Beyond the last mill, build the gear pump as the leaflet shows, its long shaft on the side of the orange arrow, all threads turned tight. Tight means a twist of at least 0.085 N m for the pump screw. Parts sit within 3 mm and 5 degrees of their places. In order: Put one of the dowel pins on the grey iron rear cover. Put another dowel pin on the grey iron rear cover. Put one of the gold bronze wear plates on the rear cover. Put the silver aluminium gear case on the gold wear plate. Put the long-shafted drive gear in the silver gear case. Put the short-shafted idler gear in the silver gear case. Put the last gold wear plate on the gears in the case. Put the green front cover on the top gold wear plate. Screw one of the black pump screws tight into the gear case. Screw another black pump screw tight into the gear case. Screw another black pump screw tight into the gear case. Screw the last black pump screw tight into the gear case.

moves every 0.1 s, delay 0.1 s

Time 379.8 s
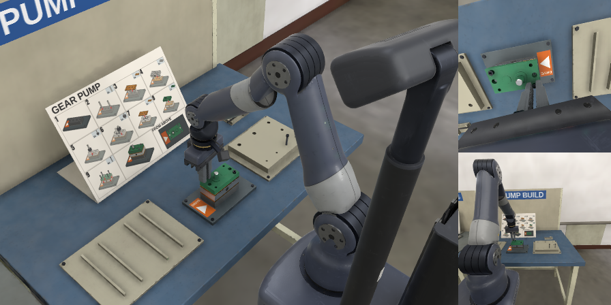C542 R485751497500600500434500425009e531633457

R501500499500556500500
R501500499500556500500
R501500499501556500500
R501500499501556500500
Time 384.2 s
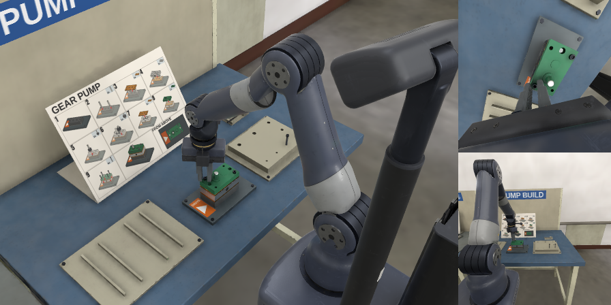C542 R485751496500600499600500504014e530634458

R501499500500451501486
R501499500500490500500
R500499500500532500500
R500499500500552500500
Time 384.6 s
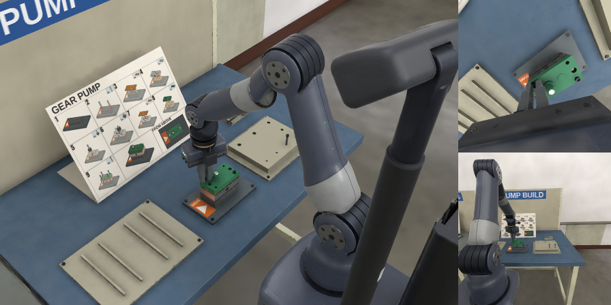C542 R485751496500600499595500532008e530634458

R500499500501557500500
R500499500501556500500
R500499500500556500500
R500499500500557500500
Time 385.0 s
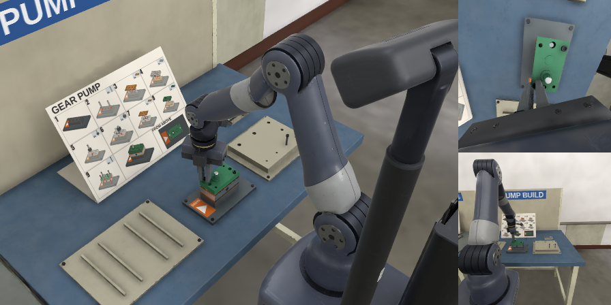C542 R485751496500600500592500460008e530634457

R500499500501555500500
R500499500501555500500
R501499500500555501500
R501499500500555501500
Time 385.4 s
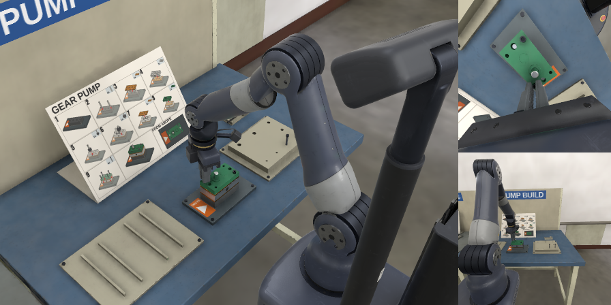C542 R485751496500600500521500402008e531633457

R501499500500555500500
R501499499500556500500
R501499499501557500500
R501499499500556500500
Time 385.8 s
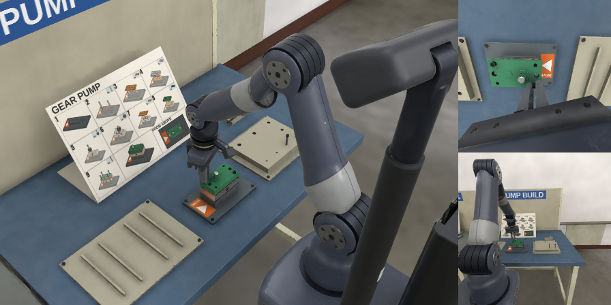C542 R485751496499600500450500413008e531633457

R501499499500555500500
R501499499500556500500
R501499499500556500500
R500499499500556500500
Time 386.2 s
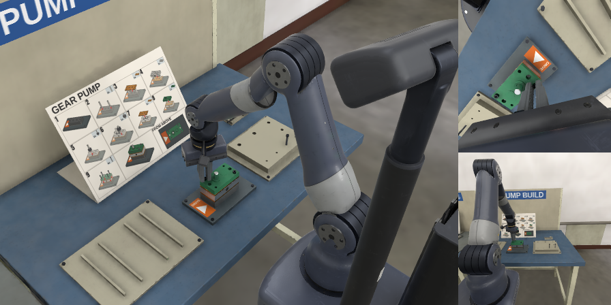C542 R485751497500600501402500478008e531633457

R500499499500556500500
R500499499500556500500
R500499499500555500500
R500499499500556500500
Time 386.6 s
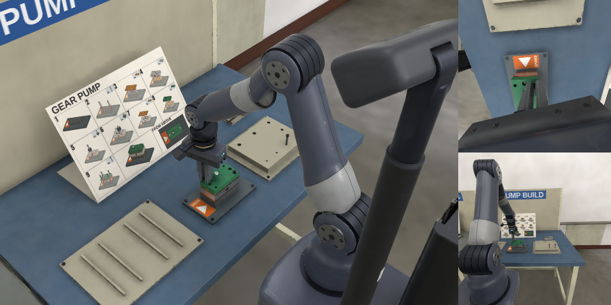C542 R485751497501600500418500557008e530634457

R500499499501557500500
R500499499501556500500
R500499499500555501500
R500499499500556501500
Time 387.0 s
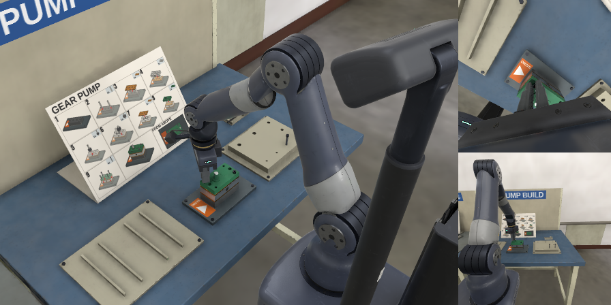C542 R485751496501600500488500599008e530634457

R500499499500552500500
R500499499500533500500
hold
hold
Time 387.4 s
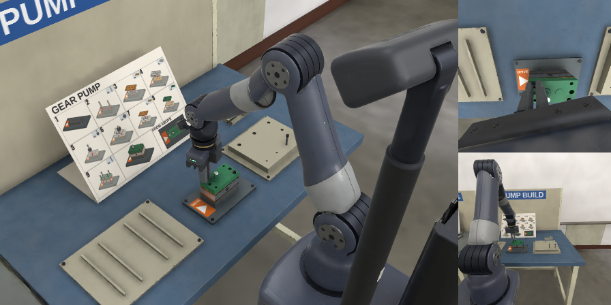C542 R485751496501600499547500588008e530634458

hold
R500499499500477500510
R500499500500454500506
R501499500500445501500
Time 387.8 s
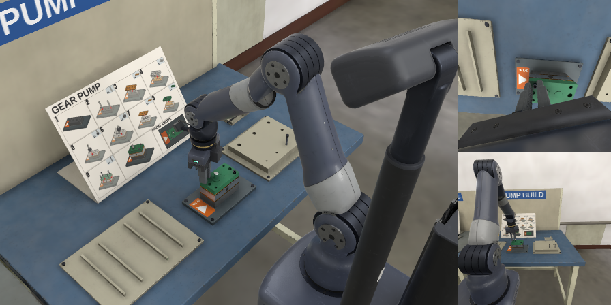C542 R485751496501600500515500599014e530634457

R501500500500444501500
R501500500500444500500
R501499500500444500500
R501499500499444500500
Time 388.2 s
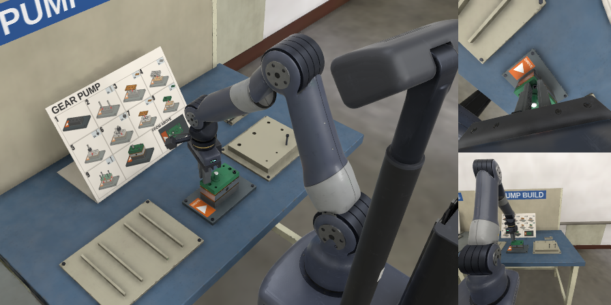C542 R485751496500600501437500578014e530633457

R501500500499444500500
R501500500500445500500
R501499500500445500500
R501499502500444500500
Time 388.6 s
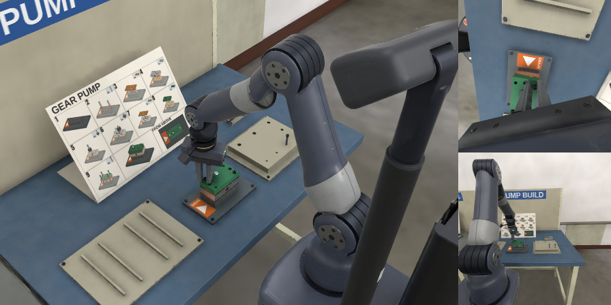C542 R485751496500600501401500516014e530633457

R501500501500443500500
R501500500500443500500
R501499500500445500500
R501499501500444500500
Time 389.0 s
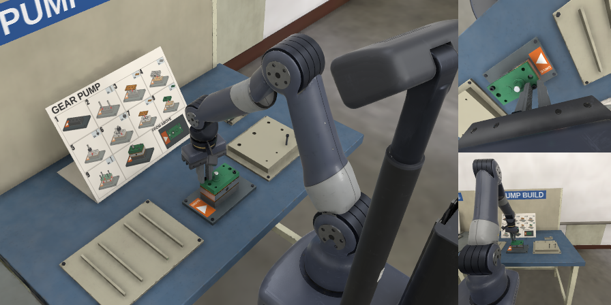C542 R485751496500600500422500437014e531633457

R500499502500444500500
R500500500500444500500
R501500499500445500500
R501499500500444500500
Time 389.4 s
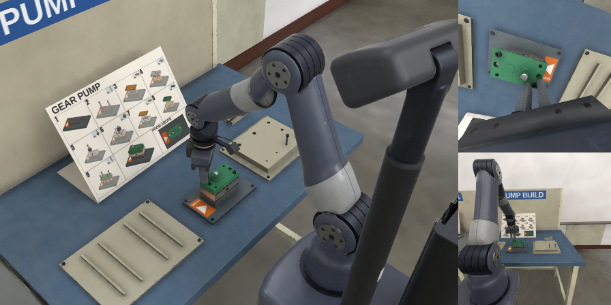C542 R485751496500600500505500400014e531633457

R501499500500444500500
R501499500499444500500
R501500499499445500500
R500500500500444500500
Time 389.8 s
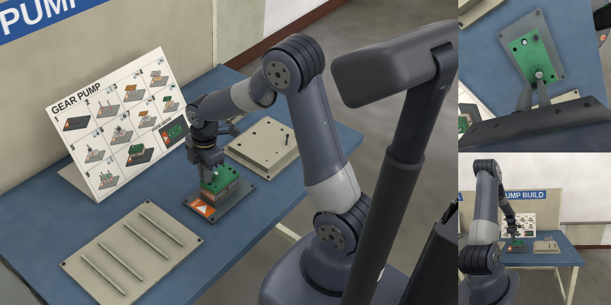C542 R485751496500600499570500429014e531633457

R500499500500443500500
R501499500500444500500
R501499502500444501500
R501500500500445501500
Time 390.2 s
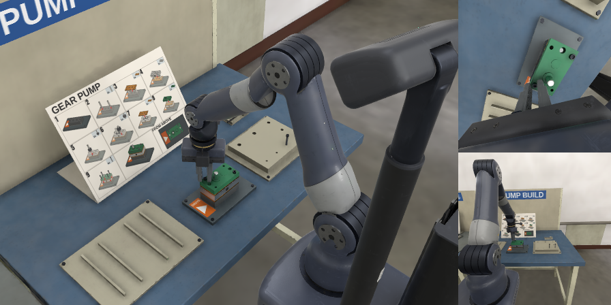C542 R485751496500600499599500515014e530634458

R501500500500452500486
R501499500500490500500
R500499500500532500500
R500499500500552500500
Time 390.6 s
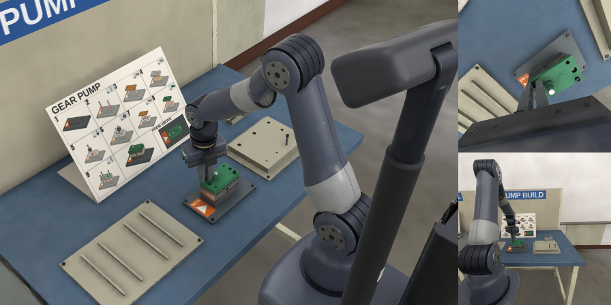C542 R485751496500600500591500540009e530634458

R500499500500556500500
R500499500501556500500
R500499500501556500500
R500499500501556500500
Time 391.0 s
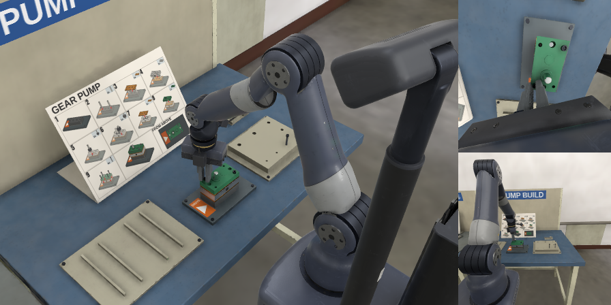C542 R485751496500600500587500450009e530634458

R501499500500555500500
R501499500500555501500
R501499500500555500500
R501499500500556500500
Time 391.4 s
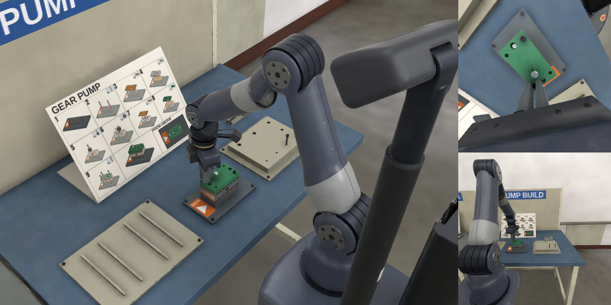C542 R485751496500600500522500402009e531634458

R501499499501556500500
R501499499501556500500
R501499499500556500500
R501499499500556500500
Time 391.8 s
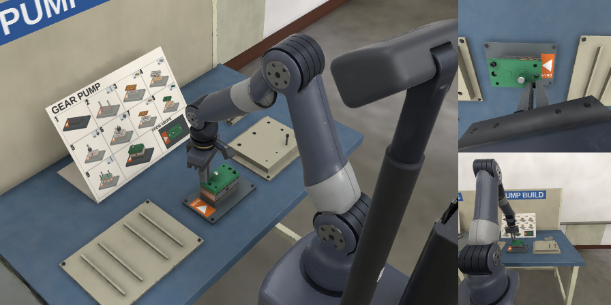C542 R485751497500600501442500418009e531633457

R501499499500556500500
R501499499500556500500
R501499499500556500500
R501499499500555500500
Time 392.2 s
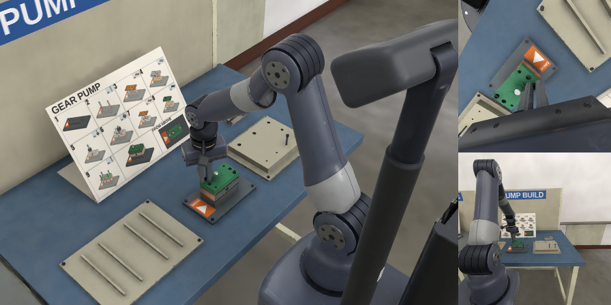C542 R485751497500600500401500489009e530634457

R501499499500555500500
R500499499501556500500
R500499499501556500500
R500499499500556500500
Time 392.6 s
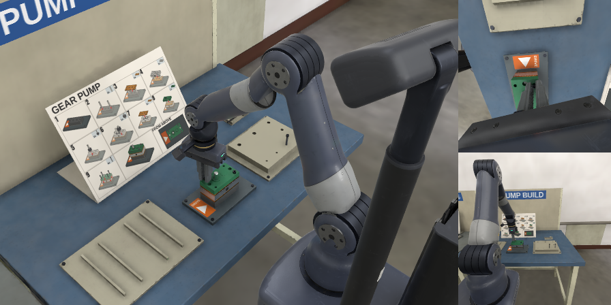C542 R485751497501600501425500566009e530634457

R500499499500556501500
R500499499500555501500
R500499499500555501500
R500499499501556500500
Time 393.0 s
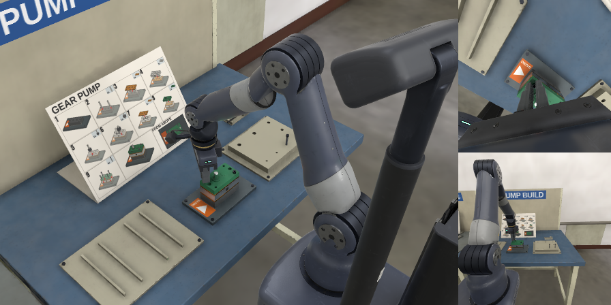C542 R485751496501600500488500599009e530634458

R500499499501552500500
R500499499500532500500
R500499499500512501500
hold
